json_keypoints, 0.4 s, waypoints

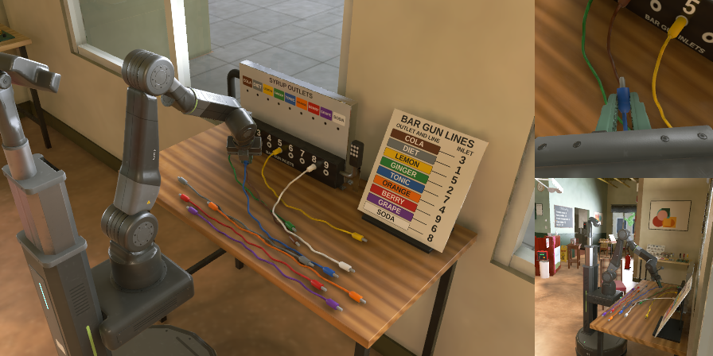R 557 47 89, 38 33 -86, 65 -76 -1, 16. Base. Camera -513 -1095 1061, 59 58 -56, 70 -72 0
{"arm": {"points": [510.8, 6.6, 192.1, 545.1, 60.4, 88.8, 568.5, 32.9, 88.6]}, "base": [0.0, 0.0, 0.000]}

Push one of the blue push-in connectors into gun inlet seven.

{"arm": {"points": [555.3, -25.9, 195.2, 611.5, -0.4, 91.9, 616.8, -19.8, 91.9]}}
